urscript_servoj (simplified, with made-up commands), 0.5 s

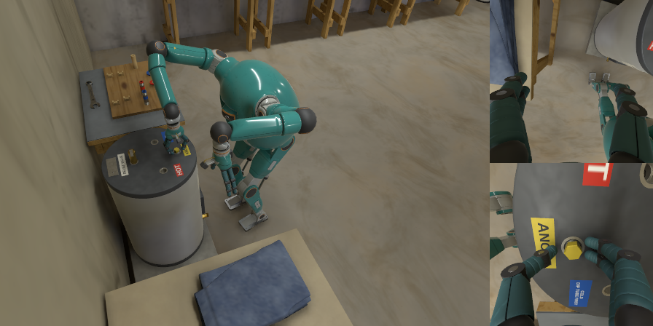R joints 140 40 -115 108 109 -54 89, 437 -16 816, 1 0 -100, 100 -8 1, 41, tips 0 -30 145, 12 28 146, -12 28 146. L joints 29 126 5 99 -55 90 -71, 423 428 1029, 0 0 -100, 0 -100 0, 126, tips 0 75 145, 12 -74 147, -12 -74 147. Torso joints 379. Base. Camera 813 1166 2001, -38 -57 -73, -85 52 3
right: servoj([2.4424, 0.6955, -2.0027, 1.8851, 1.8977, -0.9508, 1.5535])
right: rq_move(171)
right: set_thumb([0.000, -0.030, 0.145])
right: set_index([0.012, 0.028, 0.146])
right: set_middle([-0.012, 0.028, 0.146])
left: servoj([0.4978, 2.2068, 0.0947, 1.7265, -0.9602, 1.5683, -1.2478])
left: rq_move(0)
left: set_thumb([0.000, 0.075, 0.145])
left: set_index([0.012, -0.074, 0.147])
left: set_middle([-0.012, -0.074, 0.147])
set_torso([0.379])
set_base([0.000, 0.000, 0.0000])

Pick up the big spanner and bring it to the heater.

right: servoj([2.4818, 0.7323, -1.9625, 1.8930, 1.9461, -1.0095, 1.5216])
right: rq_move(202)
right: set_thumb([0.000, -0.028, 0.145])
set_base([0.000, 0.000, -0.0004])
